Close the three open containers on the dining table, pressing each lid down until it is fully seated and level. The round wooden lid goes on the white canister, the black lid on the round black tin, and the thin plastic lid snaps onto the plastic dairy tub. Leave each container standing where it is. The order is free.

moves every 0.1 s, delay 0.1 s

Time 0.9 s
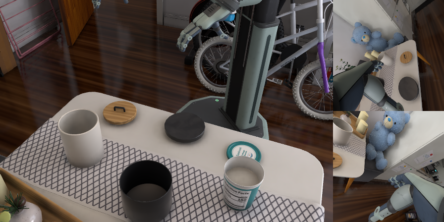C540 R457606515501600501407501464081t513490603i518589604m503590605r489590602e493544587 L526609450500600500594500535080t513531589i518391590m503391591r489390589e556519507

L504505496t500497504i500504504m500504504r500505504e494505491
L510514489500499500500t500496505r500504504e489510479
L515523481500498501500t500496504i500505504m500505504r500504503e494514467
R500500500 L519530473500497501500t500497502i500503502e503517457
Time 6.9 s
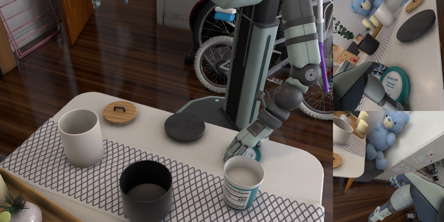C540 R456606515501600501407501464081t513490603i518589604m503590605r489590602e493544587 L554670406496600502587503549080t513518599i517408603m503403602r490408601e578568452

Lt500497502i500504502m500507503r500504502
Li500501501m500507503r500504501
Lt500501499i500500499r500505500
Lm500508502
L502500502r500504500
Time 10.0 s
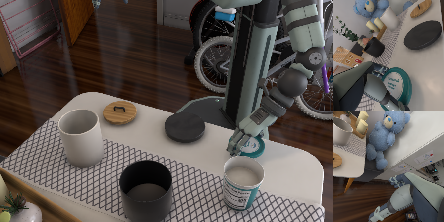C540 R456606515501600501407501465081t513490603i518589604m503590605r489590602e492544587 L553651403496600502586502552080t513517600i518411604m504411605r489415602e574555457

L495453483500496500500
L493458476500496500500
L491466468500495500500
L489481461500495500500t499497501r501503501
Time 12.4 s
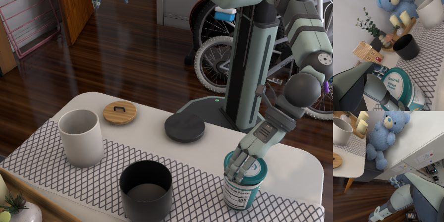C540 R456606515501600501407501464081t513490603i518589604m503590605r489590602e492544588 L543641369487599500576510564080t513517600i518412605m504411605r489415602e581579450

L501504503
L501503503
L501502503
L500501503
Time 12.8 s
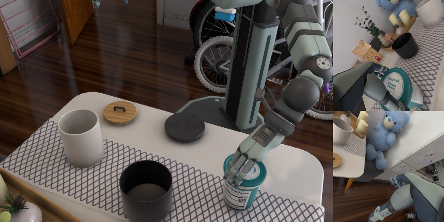C540 R456606515501600501407501464081t513490603i518589604m503590605r489590602e492544588 L543643369487599500576510564080t513517600i518412605m504411605r489415602e581580450

L500502503
L501503503
L501498503t500497501i499506502r501502500
hold
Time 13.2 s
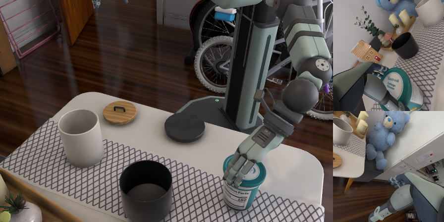C540 R456606515501600501407501464081t513490603i518589604m503590605r489590602e492544587 L543643369487599500576510564080t513517600i518411604m504411605r489415602e581581450

hold
hold
hold
hold
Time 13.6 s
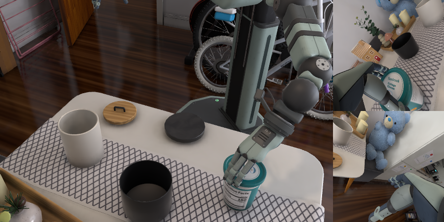C540 R456606515501600501407501464081t513490603i518589604m503590605r489590602e492544587 L543643369487599500576510564080t513518600i518412605m504411605r490415602e581580450

L500500502501500499500
L499500501502500498500
L498501501502500498500
L499502502502500498500
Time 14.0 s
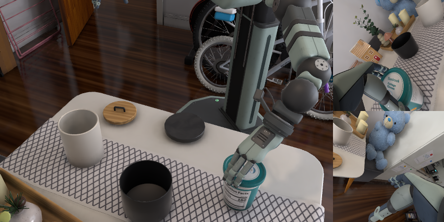C540 R456606515501600501407501464081t513490603i518589604m503590605r489590602e492544587 L542643369489599502577507564080t513518600i518412605m504411605r490416602e580583450

L500501502
hold
hold
L501499503
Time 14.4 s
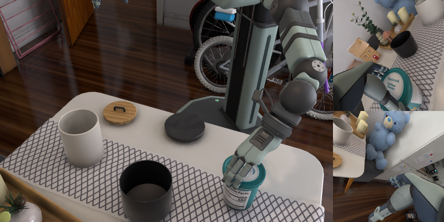C540 R456606515501600501407501464081t513490603i518589604m503590605r489590602e493544587 L542644369490599503577505564080t514518599i517412605m504411605r490416602e580584450

hold
L500499502
hold
hold
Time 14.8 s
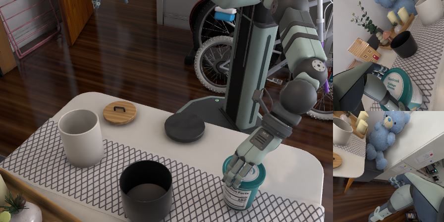C540 R456606515501600501407501464081t513490603i518589604m503590605r489590602e493544587 L542643369490599503577505564080t514518599i517413605m504411605r490416602e580584450

Lt498496501i499504501
Lt499498501i500502501r500501500
Lt500501500i500499500r500499500
Lm500499500
hold
Lt499500500i500499500m500498500r500498500
Lt499501499i500498499m500497499r500498500
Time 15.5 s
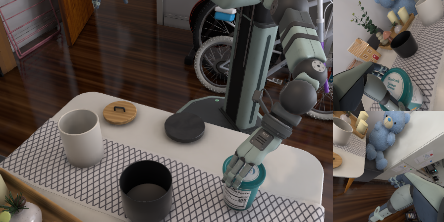C540 R456606515501600501407501464081t513490603i518589604m503590605r489590602e493544587 L542644369490599503577505564080t514520599i518411604m504410605r490415602e580584450

Lt500504496i500494497m500494497r500494499
Lt499505495i500488493m500491494r500490497
Lr500488495
Lt499500499m500496497r500491495
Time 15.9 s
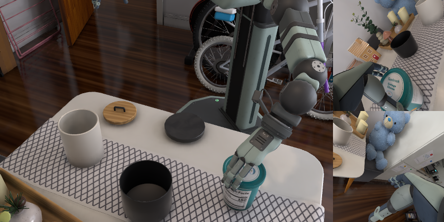C540 R456606515501600501407501464081t513490603i518589604m503590605r489590602e492544587 L542644369490599503577505564080t513525595i518406602m503403601r490407600e580584450

L500492503t500497502
L499483502498500501500t500496503i500496497
L496481499495499504500
L493484494492497507500t502498501
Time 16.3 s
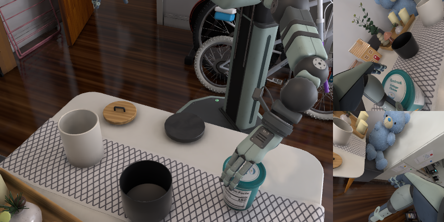C540 R456606515501600501407501464081t513490603i518589604m503590605r489590602e492544588 L542640368489599501576508564080t513522596i517402600m503401599r490400596e580581450

L492488492490496507500t501499501
L493491493490497507500t500499501
L494494495492498506500
L497496497495498504500t499500500
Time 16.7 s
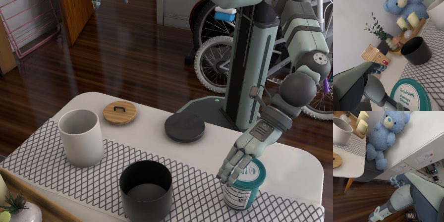C540 R456606515501600501407501464081t513490603i518589604m503590605r489590602e492544588 L538635363478597487572525565080t514521598i517402600m503401599r490400596e580579450

L498497499497499503500
hold
L501498503
hold
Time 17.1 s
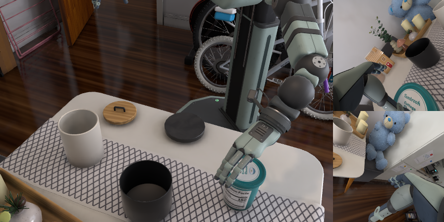C540 R456606515501600501407501464081t513490603i518589604m503590605r489590602e492544588 L537635362475595483570530565080t513520598i517402600m503401599r490400596e580579450

Li500500499
L501498503500499500500t500497502i500512505m500503502r500504502
Lt500493504i500513505m500506504r500507504
L500500503t500490505m500510505r500510506
